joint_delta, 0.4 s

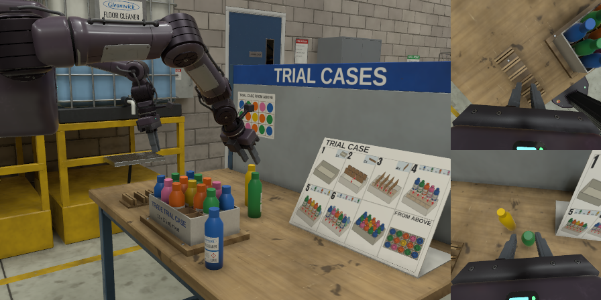R joints 96 0 -123 59 -35 -5 -45, 710 55 1019, 58 22 -78, 36 -93 0, 38. L joints 111 71 -123 103 -64 4 -93, 488 357 1017, 17 -12 -98, -57 -82 0, 18. Torso joints 836. Base. Camera 73 -1027 1290, 44 88 -19, 89 -45 1

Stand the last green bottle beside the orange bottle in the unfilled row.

R457482491431543510457500 L500501500501500500500500 B500500500
